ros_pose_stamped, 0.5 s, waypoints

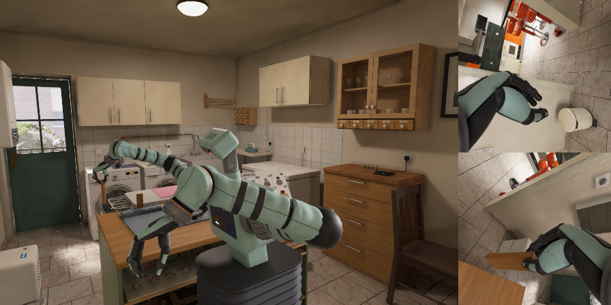R 463 -572 1169, -11 -34 -93, 95 -32 0, 7, tips 13 29 105, 19 48 106, 4 50 105. L 502 379 1170, 20 30 -93, -84 54 -1, 15, tips 13 -26 105, 17 -54 105, 4 -53 105. Base. Camera 640 903 1474, -53 -84 -12, -85 53 -1
right_pose: {position: {x: 0.4632, y: -0.5724, z: 1.1694}, orientation: {x: 0.798, y: 0.575, z: -0.147, w: 0.106}}
right_gripper: {position: 0.0072}
right_thumb: {thumb_x: 0.0126, thumb_y: 0.0290, thumb_z: 0.1047}
right_index: {index_x: 0.0186, index_y: 0.0482, index_z: 0.1056}
right_middle: {middle_x: 0.0036, middle_y: 0.0495, middle_z: 0.1055}
left_pose: {position: {x: 0.5021, y: 0.3786, z: 1.1700}, orientation: {x: -0.471, y: 0.863, z: 0.083, w: 0.163}}
left_gripper: {position: 0.0150}
left_thumb: {thumb_x: 0.0130, thumb_y: -0.0257, thumb_z: 0.1046}
left_index: {index_x: 0.0174, index_y: -0.0536, index_z: 0.1053}
left_middle: {middle_x: 0.0036, middle_y: -0.0530, middle_z: 0.1048}
base: {forward: 0.0000, left: 0.0000, turn_left: 0.000}

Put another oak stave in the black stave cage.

right_pose: {position: {x: 0.4658, y: -0.5726, z: 1.1680}, orientation: {x: 0.798, y: 0.575, z: -0.147, w: 0.107}}
right_gripper: {position: 0.0000}
right_thumb: {thumb_x: 0.0143, thumb_y: 0.0427, thumb_z: 0.1001}
right_index: {index_x: 0.0175, index_y: 0.0388, index_z: 0.1020}
right_middle: {middle_x: 0.0035, middle_y: 0.0454, middle_z: 0.1035}
left_pose: {position: {x: 0.5054, y: 0.3786, z: 1.1686}, orientation: {x: -0.471, y: 0.863, z: 0.083, w: 0.162}}
left_gripper: {position: 0.0149}
left_thumb: {thumb_x: 0.0131, thumb_y: -0.0250, thumb_z: 0.1038}
left_middle: {middle_x: 0.0036, middle_y: -0.0528, middle_z: 0.1048}
base: {forward: -0.0150, left: 0.0014, turn_left: -0.028}
